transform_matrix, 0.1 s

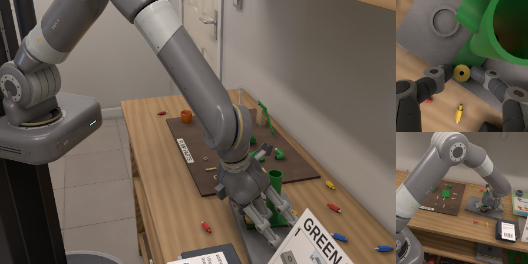R 658 -26 63, 14 32 -94, 86 -50 -4, 23, tips 0 -25 175, 30 124 158, 0 22 177, -30 124 158. Camera 818 -793 675, -31 83 -46, 94 35 0
matrix: 0.485 0.864 0.136 0.658 0.804 -0.502 0.318 -0.026 0.344 -0.045 -0.938 0.063; gripper: 0.023; thumb: 0.000 -0.025 0.175; index: 0.030 0.124 0.158; middle: 0.000 0.022 0.177; ring: -0.030 0.124 0.158

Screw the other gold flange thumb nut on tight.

matrix: 0.746 0.620 0.244 0.657 0.571 -0.783 0.246 -0.026 0.343 -0.045 -0.938 0.063; gripper: 0.024; thumb: 0.000 -0.026 0.175; index: 0.030 0.125 0.157; middle: 0.000 0.024 0.177; ring: -0.030 0.125 0.157
